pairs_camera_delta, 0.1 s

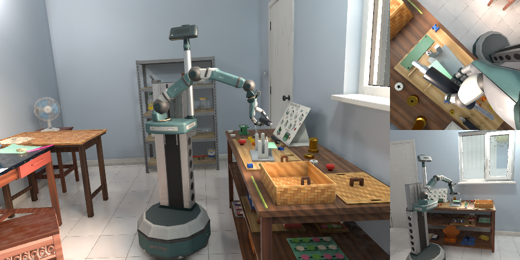R 429 -56 1752, 80 60 4, -60 79 11, 28, tips 15 25 124, 23 69 125, 6 69 125. Base. Camera 543, -5 -98 -20

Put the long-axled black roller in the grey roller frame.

position x=-1 y=-1 z=-1 grip=-15 thumb thumb_x=+3 thumb_y=+35 thumb_z=-14 index index_x=-2 index_y=-19 index_z=-6 middle middle_x=+0 middle_y=-19 middle_z=-7 | base forward=-50 left=+2 turn_left=-5.6
